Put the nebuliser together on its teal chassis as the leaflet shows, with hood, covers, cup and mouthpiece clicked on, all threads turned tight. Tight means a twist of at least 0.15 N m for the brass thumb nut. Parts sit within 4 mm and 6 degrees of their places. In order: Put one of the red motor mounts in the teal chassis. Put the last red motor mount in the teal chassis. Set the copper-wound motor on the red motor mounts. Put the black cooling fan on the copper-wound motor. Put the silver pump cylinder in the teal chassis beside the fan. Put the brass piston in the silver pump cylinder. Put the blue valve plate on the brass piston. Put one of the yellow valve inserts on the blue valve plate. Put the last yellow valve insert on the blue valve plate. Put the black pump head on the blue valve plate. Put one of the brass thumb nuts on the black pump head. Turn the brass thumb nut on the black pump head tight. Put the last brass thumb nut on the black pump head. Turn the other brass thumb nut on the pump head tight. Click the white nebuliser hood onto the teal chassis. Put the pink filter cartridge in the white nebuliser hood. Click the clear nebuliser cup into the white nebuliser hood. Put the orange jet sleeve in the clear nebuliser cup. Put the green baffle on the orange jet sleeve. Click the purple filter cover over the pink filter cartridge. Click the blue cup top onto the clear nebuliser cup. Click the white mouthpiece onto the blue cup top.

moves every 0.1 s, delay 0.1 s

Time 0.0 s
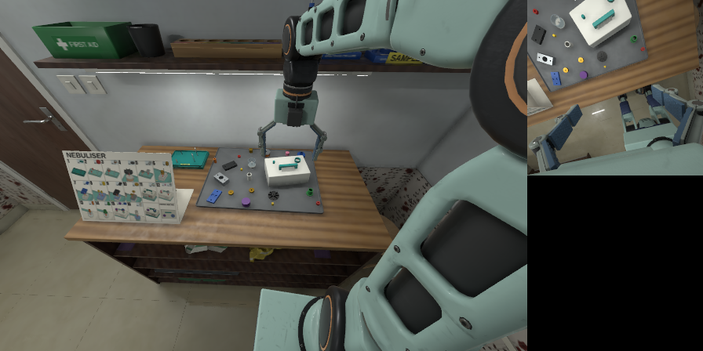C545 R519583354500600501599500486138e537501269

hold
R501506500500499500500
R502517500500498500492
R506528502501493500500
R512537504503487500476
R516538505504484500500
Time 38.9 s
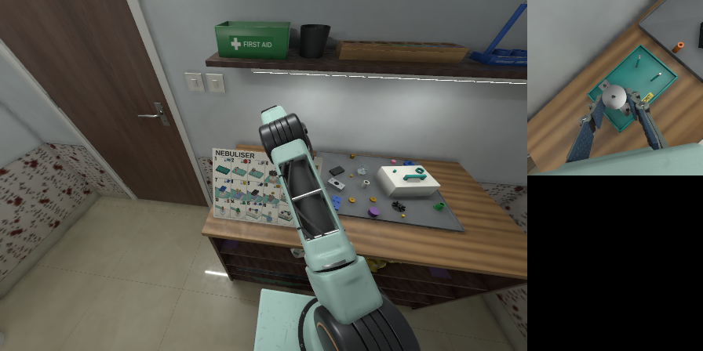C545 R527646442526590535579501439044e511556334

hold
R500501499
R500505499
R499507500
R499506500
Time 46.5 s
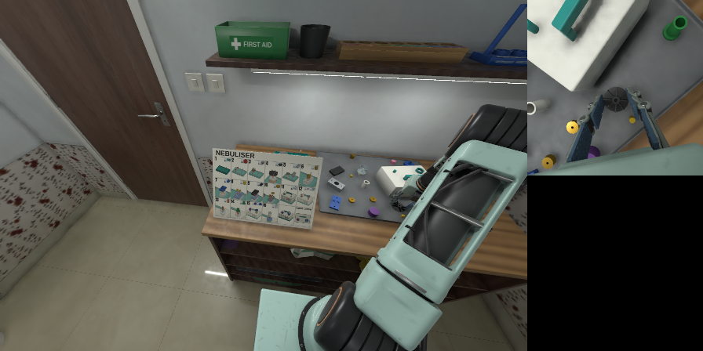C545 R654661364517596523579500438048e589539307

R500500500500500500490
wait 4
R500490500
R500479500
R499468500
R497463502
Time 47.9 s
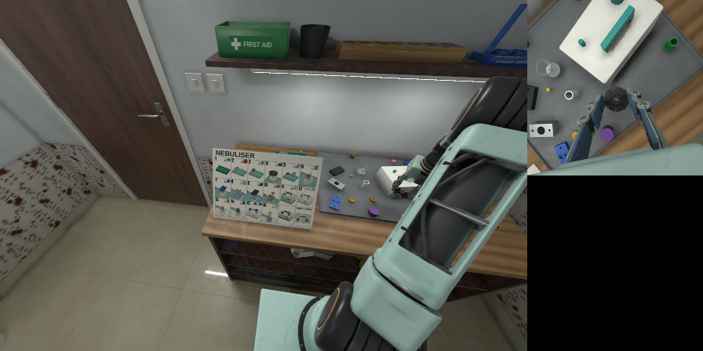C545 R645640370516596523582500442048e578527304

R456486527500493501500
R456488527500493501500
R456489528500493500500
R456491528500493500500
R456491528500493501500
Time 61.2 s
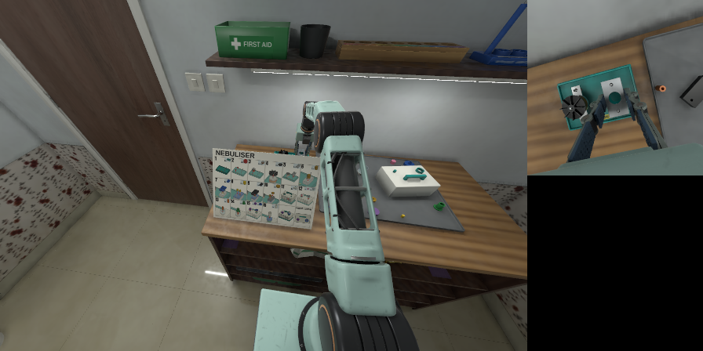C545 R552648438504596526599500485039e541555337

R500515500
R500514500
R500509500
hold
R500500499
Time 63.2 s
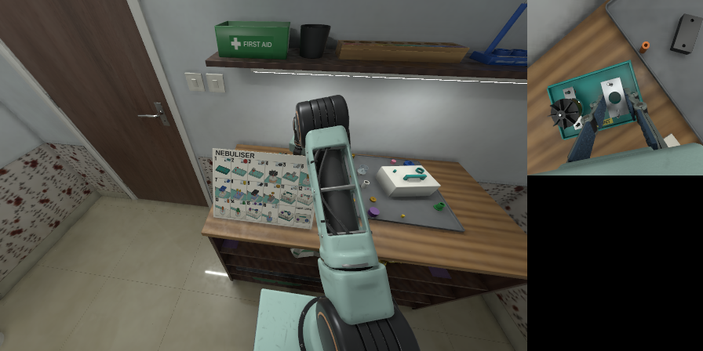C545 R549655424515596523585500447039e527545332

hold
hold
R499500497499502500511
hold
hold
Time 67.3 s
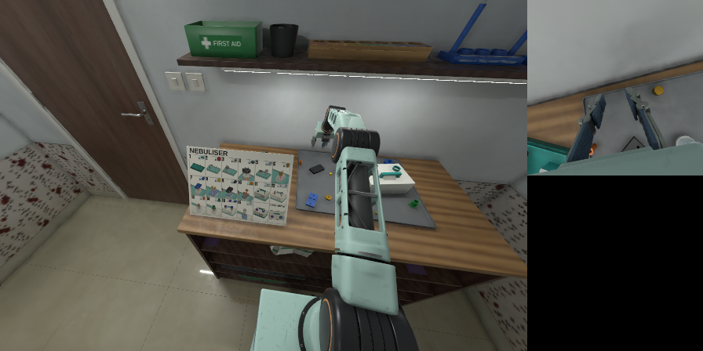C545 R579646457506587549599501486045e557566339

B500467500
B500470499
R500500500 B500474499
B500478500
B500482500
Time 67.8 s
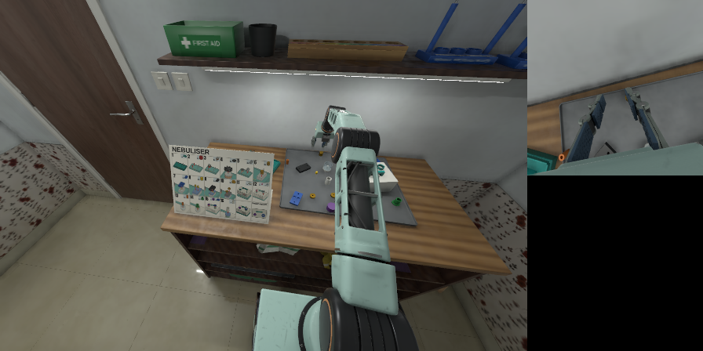C545 R579646457506587549599501486045e556566339

B500487500
B500493500
hold
hold
hold
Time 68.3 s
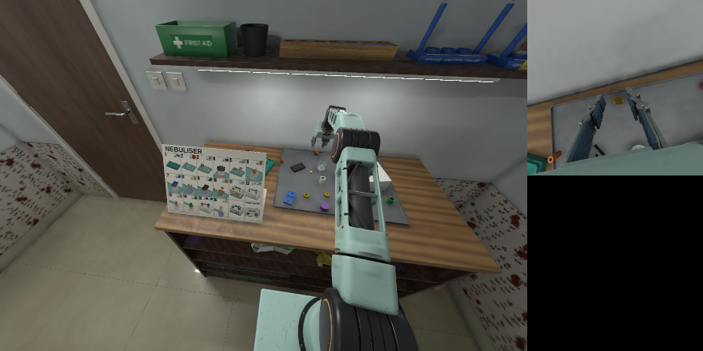C545 R579646457506587549599501486045e555566339

hold
R501500500498500500500
R502500500497500500500
R502500500
hold
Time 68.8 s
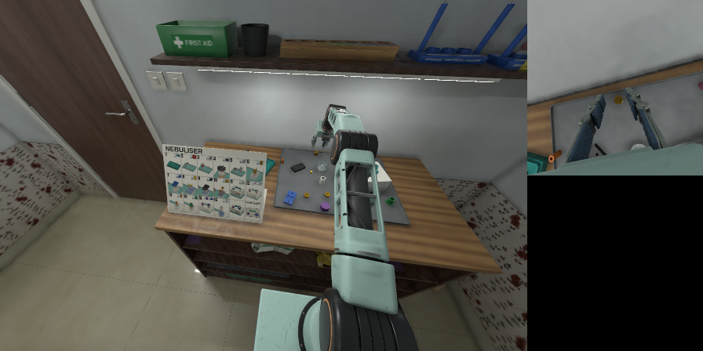C545 R580646457506588547599500486045e555569340

hold
hold
R500509500
R500517500500499500500
R500521500
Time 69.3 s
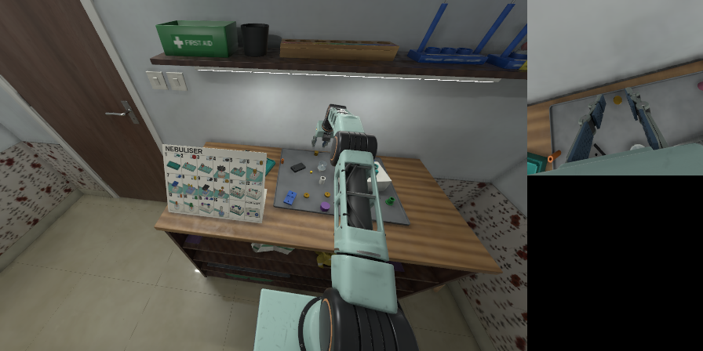C545 R580648457506588547599500486045e556571340

R500518501
R500514500
R500511500
R500506500
R500504500
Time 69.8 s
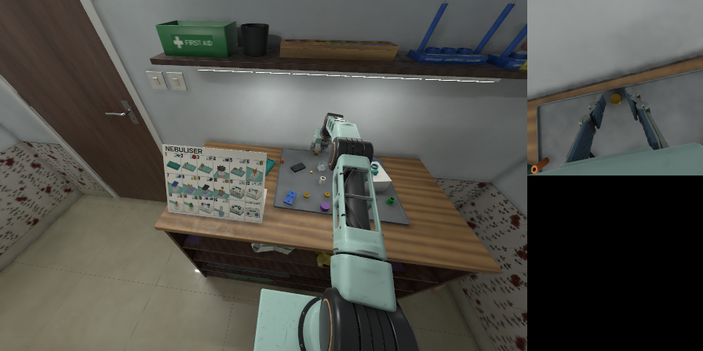C545 R580656457506588547599500487045e556575341

hold
hold
R500500500500500500460
R500500500500500500460
R500500500500500500460
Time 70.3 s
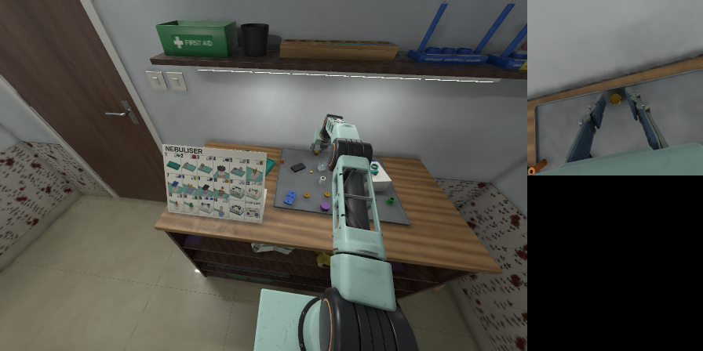C545 R580657457506588547599500487041e556575341

R500500500500500500464
hold
hold
hold
hold
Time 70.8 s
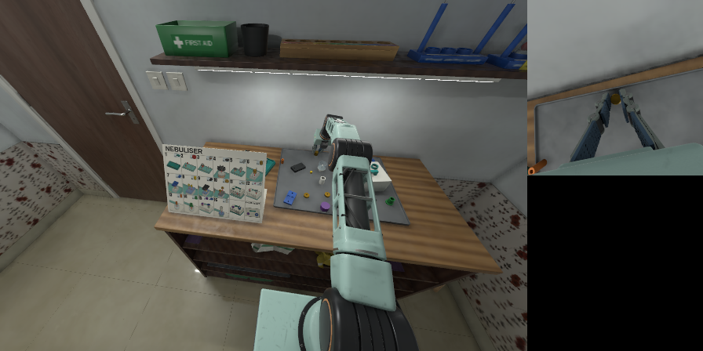C545 R580657457506588547599500487021e556575341

R500491499
R500481498500501500500
R499476491500505500500
R498478482499508500500
R496480473499512500500
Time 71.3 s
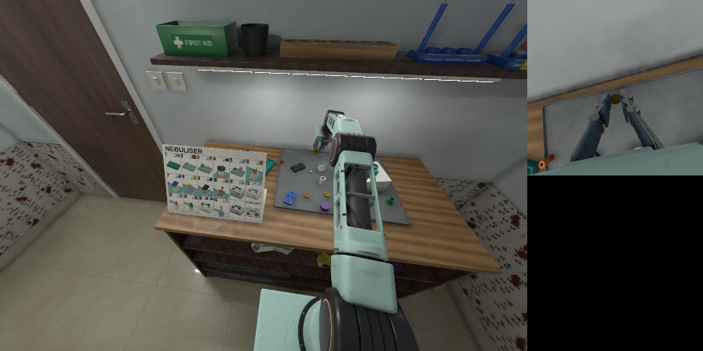C545 R580649454508588547598501482021e553562338

R496483467499515500500
R496487464499516500500
R497490466499515500500
R497494471499513500500
R498496478499511500500
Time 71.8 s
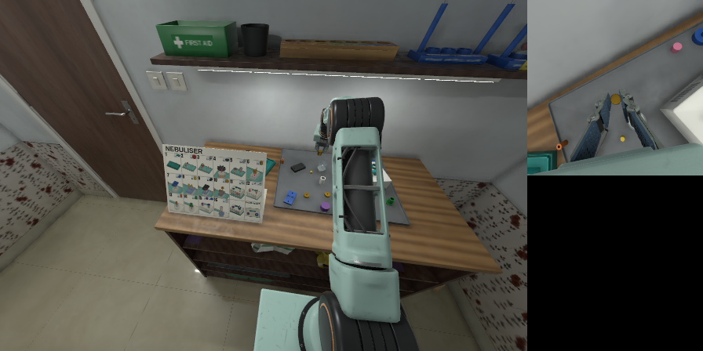C545 R578642437520588544590501456021e541541330

R499498488499506499500
hold
hold
hold
hold
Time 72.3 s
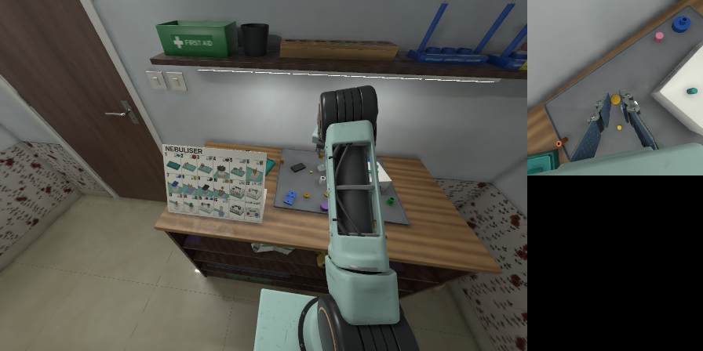C545 R577641432524588541586500450021e538540329

hold
hold
R499500500
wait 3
B500501500
B500505500
B500510500
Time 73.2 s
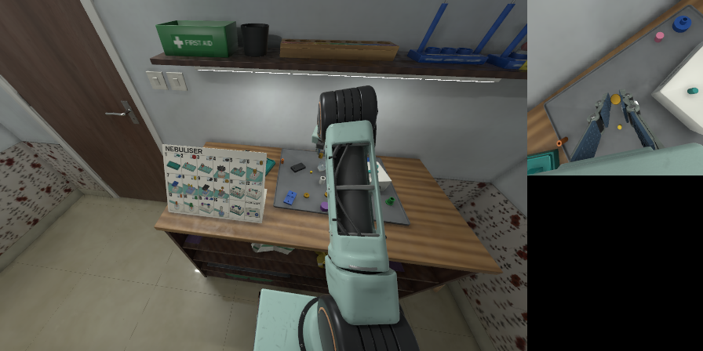C545 R577641432523588541586500450021e537540329

R499500501 B500514500
B500518500
B501523501
B501527501
B501530500
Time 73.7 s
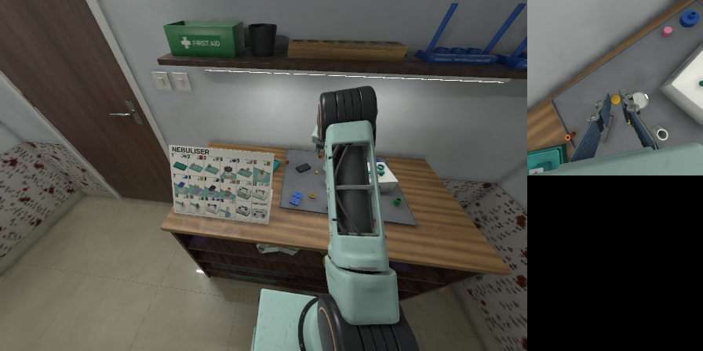C545 R577641432523588541586501450021e536540330

B500532500
B500534500
B500535501
B501536501
B501536500
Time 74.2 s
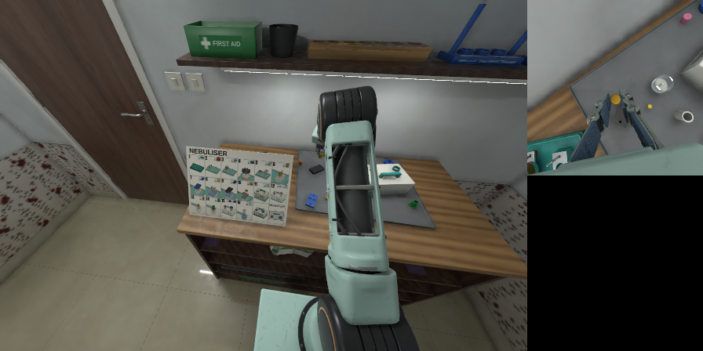C545 R577641432524588541586500450021e536540330

B501537500
B501535501
B500532501
B500530500
B500527500
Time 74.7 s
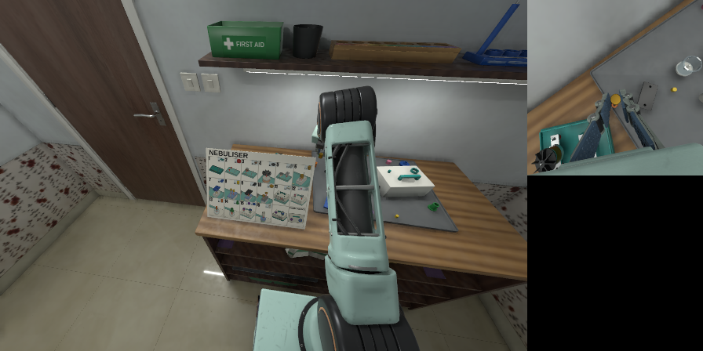C545 R577641432524588541586500450021e536540329

B501524500
B501519500
B500515500
B500510500
B500506500
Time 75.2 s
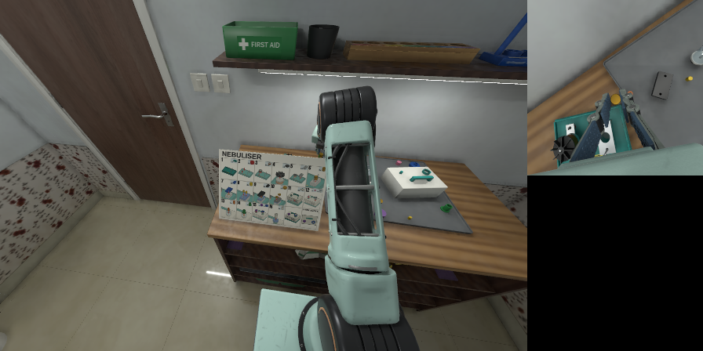C545 R577641432524588541586500450021e537540329

hold
hold
hold
R493495496500504500500
R484490491500509500500
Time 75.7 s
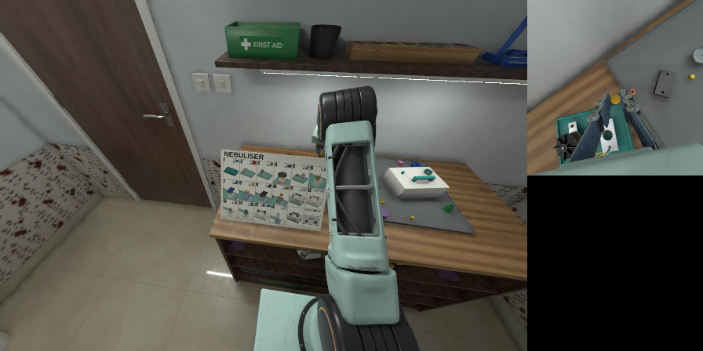C545 R576641432524588541586500449021e536539329

R477488487500513500500
R473490485500516500500
R472493485500517500500
R473497485500516500500
R479505487499513499500
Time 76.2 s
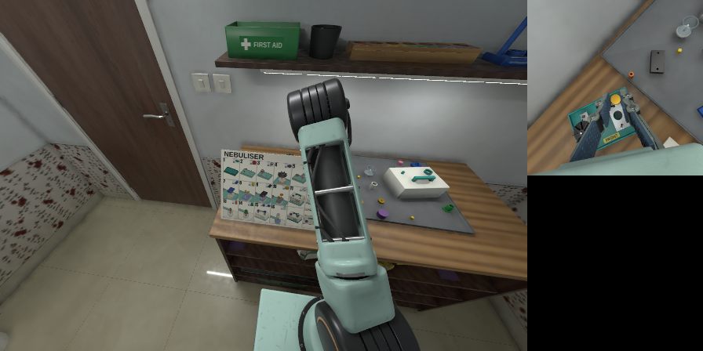C545 R563636425533588534569502428021e517537325

R485512491499510499500
R491518496500505500500
R498519498
R501513499
hold
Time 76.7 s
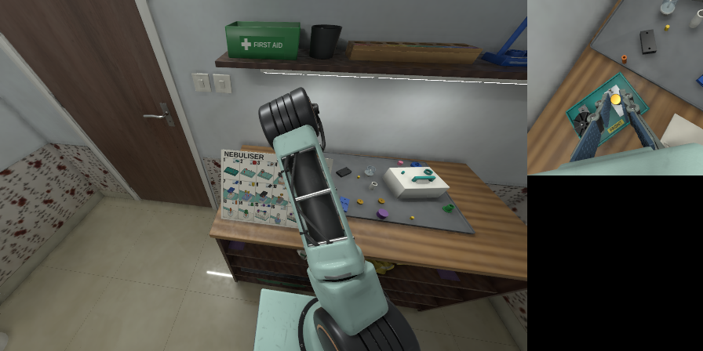C545 R557644421537588529560501420021e511542326

hold
hold
R499504500
R498508500
R499508500
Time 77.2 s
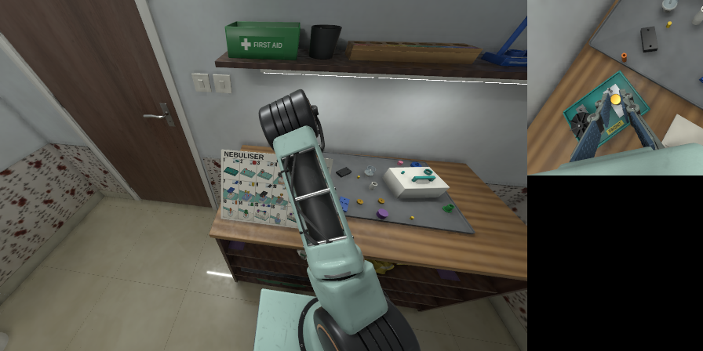C545 R557646421537588529560501420021e511542327

R500505500
R500504500
R500504500
R500504500
R500503500
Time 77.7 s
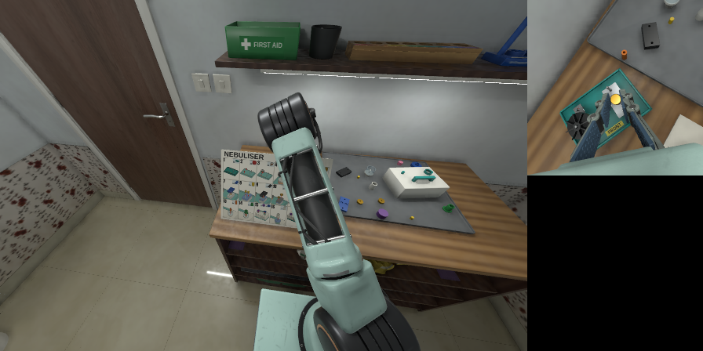C545 R557648422537588529560501420021e511543327

hold
hold
hold
R500503500
R500506500
R500505500
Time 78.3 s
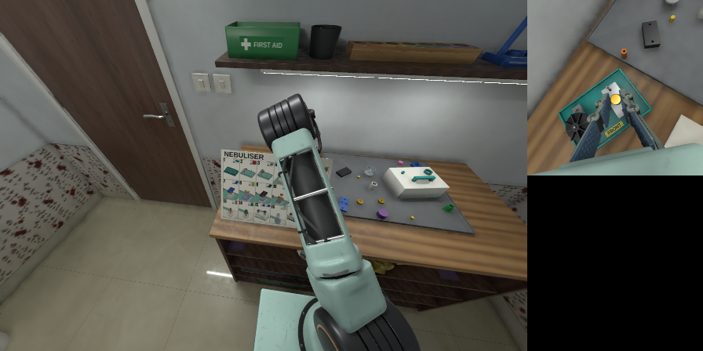C545 R557650422537588529560501420021e511545328

R500503500500500500512
hold
R500500500
hold
hold
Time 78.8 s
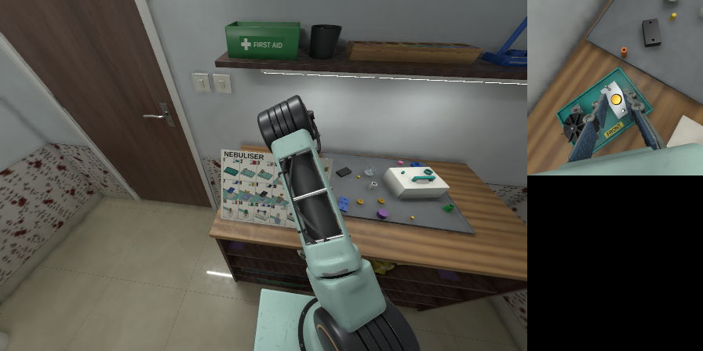C545 R557651422537588529560501420033e511545328

hold
R500488500
R500475500
R501463497499500501500
R504456494498499501505
R511455486497496502500
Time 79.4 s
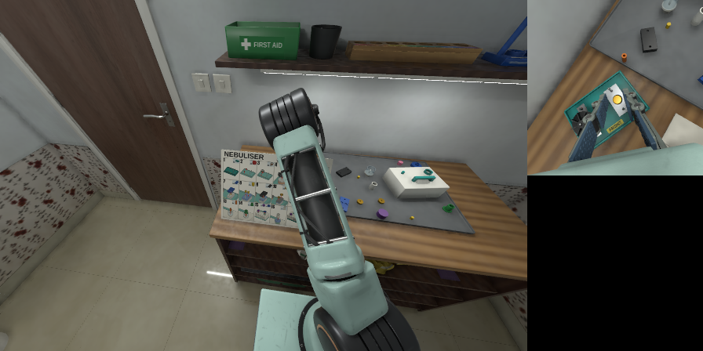C545 R557638421536589529561501421034e513537323

R517458476496494504511
R523467467495493506500
R527475462494491507511
R529487459493490507500
R530495456492490507510
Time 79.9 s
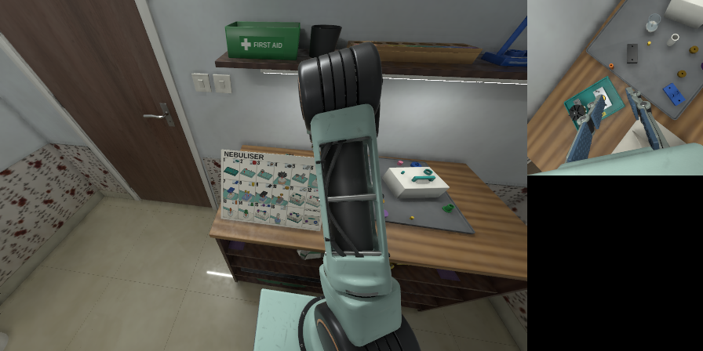C545 R568620404524594526571501430055e529518308

R530503455491490506500
R530509455491490506500
R529516457491490506500
R527523460491491505500
R524533466493492504500
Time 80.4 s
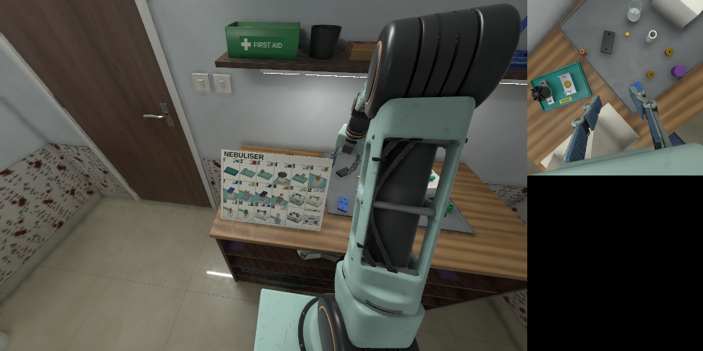C545 R584624380509599514584500445062e544514302

R519540473494494503500
R513544480495496502500
R509543486497497501500
R504532493
R502520497500499500500
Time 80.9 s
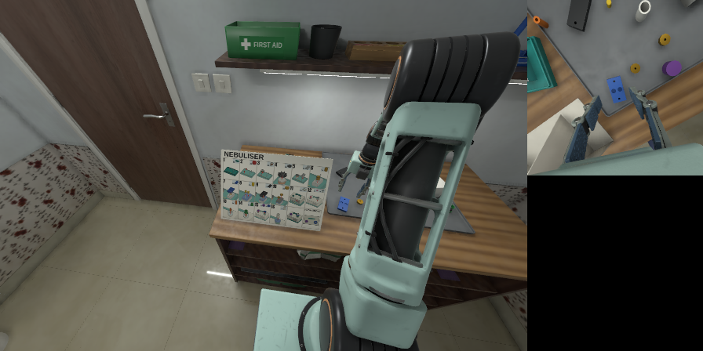C545 R592646368504600506588500453063e552521309

R500508499
R500502500
hold
hold
R499508500
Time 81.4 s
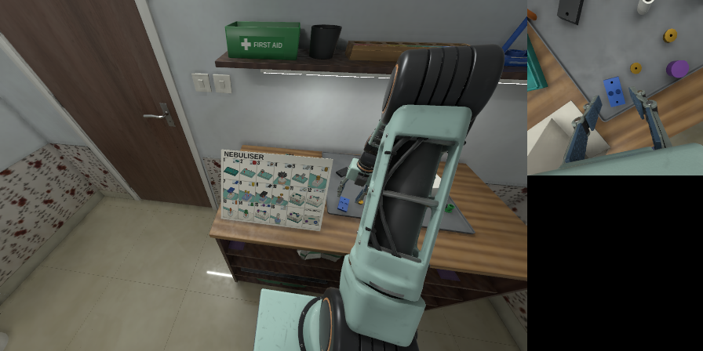C545 R593650368504600507589500454063e553522310

R498517500500501501500
R498521501
R500518501
R499514500
R500511500
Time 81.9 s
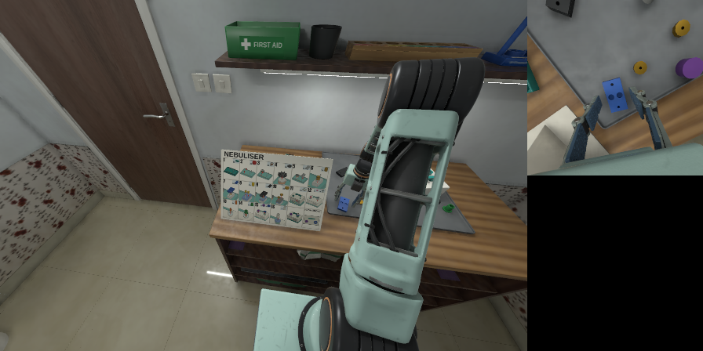C545 R592659368503600507588501453063e555526315

R500507500
R500503500
hold
R500501500
R500500500500500500460
R500500500500500500460
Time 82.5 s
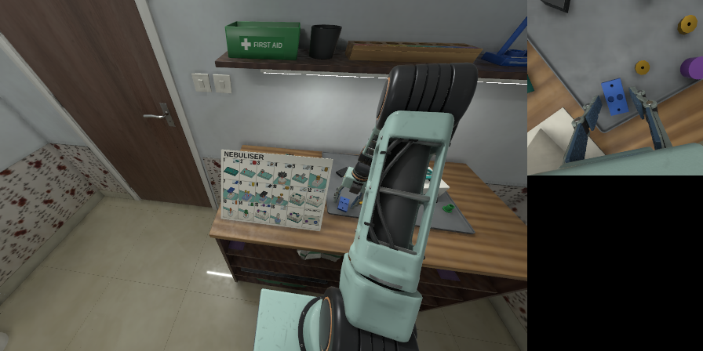C545 R592661368503600507588501453063e556527316

R500500500500500500460
hold
hold
R500500500500500500460
R500500500500500500460
R500500500500500500490
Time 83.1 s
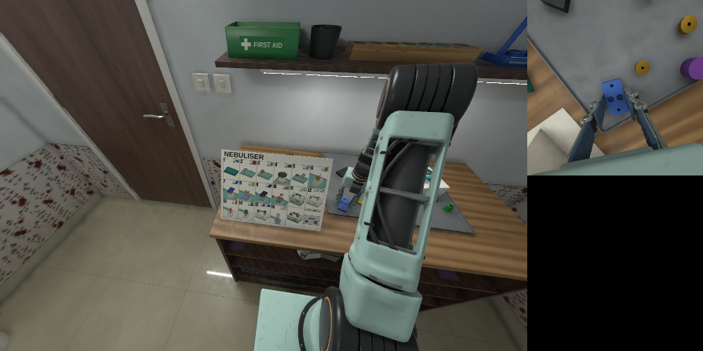C545 R592661368503600507588501453039e556527316

R500500500500500500490
R500500500500500500490
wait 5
R500487500
R499472501
R497458504e485482484
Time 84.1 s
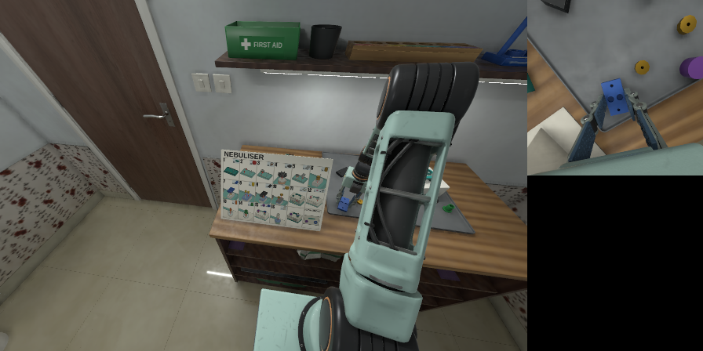C545 R592658368503600507588501453039e554524313

R495451509
R492450514
R489452519
R485460524499501500500
R481468531
